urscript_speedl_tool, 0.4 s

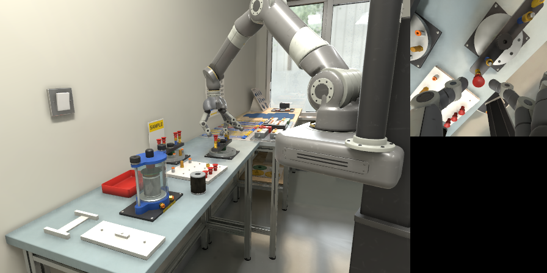R 45 262 1249, 2 100 2, 97 -2 22, 39, tips 0 -32 176, 30 120 161, 0 30 178, -30 123 158. Base. Camera 1257, -1 22 98, 100 3 0

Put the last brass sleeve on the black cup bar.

speedl(in_tool([-0.133, -0.077, 0.006, 0.00, -0.02, 0.40]), a=5)
rq_move(189)
set_thumb([0.000, 0.000, 0.000])
set_index([0.000, 0.002, 0.000])
set_middle([0.000, 0.000, 0.000])
set_ring([0.000, 0.000, 0.000])
set_base([0.000, 0.000, 0.000])
